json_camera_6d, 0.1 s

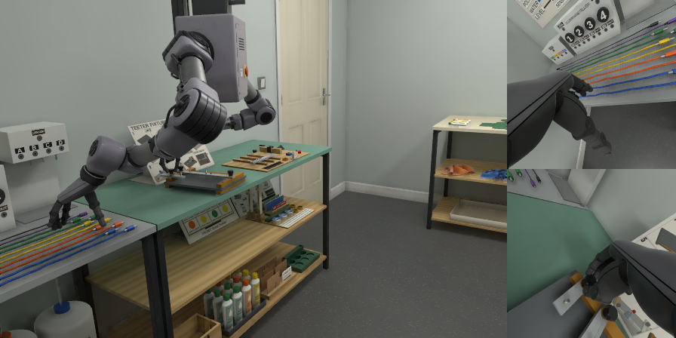R -367 3 1844, 5 97 25, -100 4 3, 18, tips 13 30 124, 22 63 125, 5 63 124, -12 41 59, -27 39 54. L -464 145 1117, 4 97 26, 99 -1 -11, 96, tips 15 12 123, 26 -105 124, 5 -106 125, -16 -106 122, -40 -102 103. Base. Camera 541, -4 -97 -26
{"right": {"position": [-0.367, 0.003, 1.844], "rotation": [-0.021, 0.251, -0.968, -0.998, 0.044, 0.033], "gripper": 0.018, "thumb": [0.013, 0.030, 0.124], "index": [0.022, 0.063, 0.125], "middle": [0.005, 0.063, 0.124], "ring": [-0.012, 0.041, 0.059], "little": [-0.027, 0.039, 0.054]}, "left": {"position": [-0.464, 0.145, 1.117], "rotation": [0.103, -0.261, 0.960, 0.994, -0.014, -0.111], "gripper": 0.096, "thumb": [0.015, 0.012, 0.123], "index": [0.026, -0.105, 0.124], "middle": [0.005, -0.106, 0.125], "ring": [-0.016, -0.106, 0.122], "little": [-0.040, -0.102, 0.103]}, "base": [0.000, 0.000, 0.000]}

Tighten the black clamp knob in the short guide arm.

{"right": {"position": [-0.369, 0.003, 1.844], "rotation": [-0.487, 0.244, -0.838, -0.872, -0.087, 0.482], "gripper": 0.004, "thumb": [0.017, 0.043, 0.121], "index": [0.021, 0.057, 0.123], "middle": [0.005, 0.059, 0.123], "ring": [-0.011, 0.042, 0.056], "little": [-0.027, 0.039, 0.052]}, "left": {"position": [-0.465, 0.144, 1.116], "rotation": [0.104, -0.262, 0.960, 0.994, -0.014, -0.111], "gripper": 0.096, "thumb": [0.015, 0.012, 0.123], "index": [0.026, -0.105, 0.124], "middle": [0.005, -0.106, 0.125], "ring": [-0.016, -0.106, 0.122], "little": [-0.040, -0.102, 0.103]}, "base": [0.000, 0.000, 0.000]}
